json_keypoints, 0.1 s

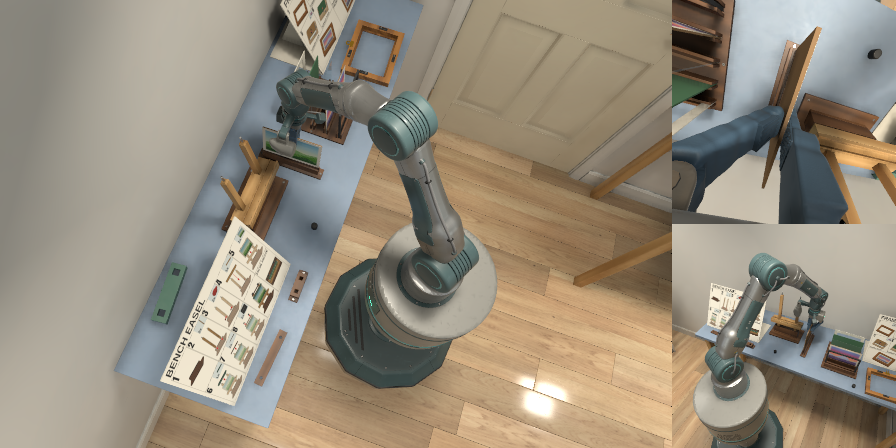R 395 -407 155, 4 5 -100, 36 93 6, 3. Base. Camera 428 329 1525, -10 -33 -94, -99 5 9
{"arm": {"points": [390.8, -412.7, 274.4, 391.1, -417.6, 154.0, 399.3, -396.2, 155.3]}, "base": [0.0, 0.0, 0.000]}

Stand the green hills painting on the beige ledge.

{"arm": {"points": [384.9, -410.2, 326.0, 385.3, -412.2, 205.6, 389.9, -392.8, 207.0]}}
